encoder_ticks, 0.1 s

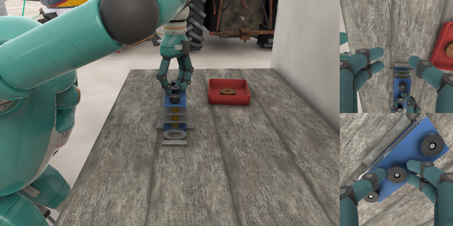R joints 140 45 -82 98 113 -89 33, 449 13 97, -1 1 -100, 64 77 0, 30, tips 0 -24 145, 12 23 147, -12 23 146. L joints 148 84 -83 112 -57 103 64, 418 222 190, -1 0 -100, 100 2 -1, 36, tips 0 27 145, 12 -26 146, -12 -26 146. Torso joints 341. Base. Camera 476 -784 385, -5 91 -42, 100 4 -2
3636,2556,1114,3166,3338,1038,2427,30,0,-24,145,12,23,147,-12,23,146,3733,3007,1100,3327,1399,3217,2777,36,0,27,145,12,-26,146,-12,-26,146,341,0,0,2048

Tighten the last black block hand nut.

3610,2554,1148,3167,3318,1017,2117,30,0,-25,146,12,22,146,-12,23,146,3732,3007,1100,3327,1399,3216,2777,36,0,26,145,12,-26,146,-12,-27,146,341,0,0,2048
